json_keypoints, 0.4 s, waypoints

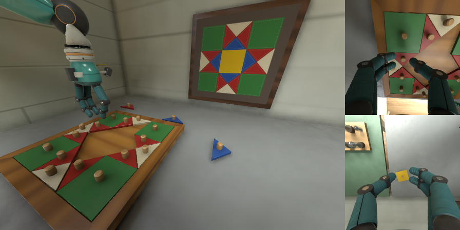R 374 -478 304, -1 -1 -100, -5 100 -1, 29, tips 0 -23 146, 12 23 147, -12 22 147. L 380 403 68, 1 1 -100, 2 -100 -1, 28, tips 0 24 146, 12 -22 146, -12 -22 146. Base. Camera 184 41 210, 82 40 -41, 44 -90 0
{"right": {"points": [375.1, -477.3, 423.7, 375.1, -502.7, 303.9, 372.7, -454.0, 303.5], "thumb": [0.0, -23.4, 145.6], "index": [11.5, 22.6, 146.7], "middle": [-11.5, 22.4, 146.7]}, "left": {"points": [379.4, 402.1, 188.1, 380.5, 378.7, 67.9, 379.7, 427.0, 68.2], "thumb": [0.0, 23.5, 145.5], "index": [11.5, -22.0, 146.2], "middle": [-11.5, -21.8, 146.3]}, "base": [0.0, 0.0, 0.000]}

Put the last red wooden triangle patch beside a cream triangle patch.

{"right": {"points": [375.9, -477.0, 423.3, 375.8, -502.6, 303.6, 373.3, -453.5, 303.2], "thumb": [0.0, -23.5, 145.6], "middle": [-11.5, 22.5, 146.7]}, "left": {"points": [513.4, 462.8, 195.5, 513.7, 438.8, 75.4, 515.1, 487.7, 75.6], "thumb": [0.0, 24.0, 145.5], "index": [11.5, -22.7, 146.1], "middle": [-11.5, -22.8, 146.2]}, "base": [-0.2, -0.2, 0.000]}
